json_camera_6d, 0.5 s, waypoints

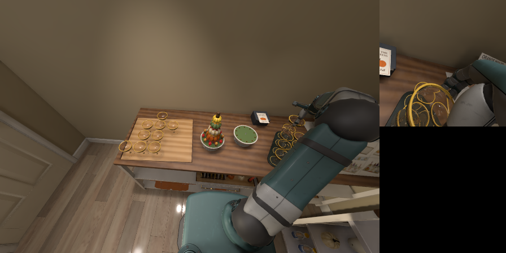R 637 -38 747, -1 64 77, 71 -54 46, 76, tips 16 1 125, 21 92 126, 4 90 125. Base. Camera 858, 0 -64 -77
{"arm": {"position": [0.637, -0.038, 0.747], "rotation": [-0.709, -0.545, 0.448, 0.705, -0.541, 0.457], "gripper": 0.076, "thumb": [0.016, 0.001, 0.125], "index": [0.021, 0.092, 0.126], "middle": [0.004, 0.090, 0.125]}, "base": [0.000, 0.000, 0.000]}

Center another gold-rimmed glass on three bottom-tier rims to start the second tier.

{"arm": {"position": [0.704, 0.025, 0.780], "rotation": [-0.643, -0.587, 0.492, 0.766, -0.494, 0.411], "gripper": 0.061, "thumb": [0.017, 0.019, 0.125], "index": [0.021, 0.080, 0.126], "middle": [0.004, 0.084, 0.125]}, "base": [0.000, 0.000, 0.000]}
